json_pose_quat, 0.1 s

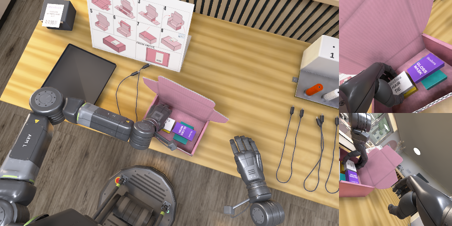R 499 -231 1023, 53 32 -78, 47 65 59, 36, tips 15 21 124, 21 72 126, 4 72 125, -12 73 122, -27 75 109. L 473 48 905, 0 0 -100, -100 -5 0, 46, tips 15 -14 124, 21 -75 125, 4 -75 125, -13 -74 122, -28 -90 109. Base. Camera 333 -74 1823, 19 12 -97, 50 -86 -1
{"right": {"position": [0.499, -0.231, 1.023], "rotation": [0.204, 0.326, 0.887, 0.258], "gripper": 0.036, "thumb": [0.015, 0.021, 0.124], "index": [0.021, 0.072, 0.126], "middle": [0.004, 0.072, 0.125], "ring": [-0.012, 0.073, 0.122], "little": [-0.027, 0.075, 0.109]}, "left": {"position": [0.473, 0.048, 0.905], "rotation": [0.001, 0.724, -0.690, -0.001], "gripper": 0.046, "thumb": [0.015, -0.014, 0.124], "index": [0.021, -0.075, 0.125], "middle": [0.004, -0.075, 0.125], "ring": [-0.013, -0.074, 0.122], "little": [-0.028, -0.090, 0.109]}, "base": [0.000, 0.000, 0.000]}

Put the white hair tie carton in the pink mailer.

{"right": {"rotation": [0.204, 0.326, 0.887, 0.257], "ring": [-0.012, 0.072, 0.122], "little": [-0.028, 0.075, 0.109]}, "left": {"position": [0.473, 0.049, 0.906], "gripper": 0.031, "thumb": [0.015, -0.021, 0.124], "index": [0.021, -0.072, 0.125], "middle": [0.004, -0.074, 0.125], "ring": [-0.012, -0.072, 0.121]}, "base": [0.000, 0.000, 0.001]}
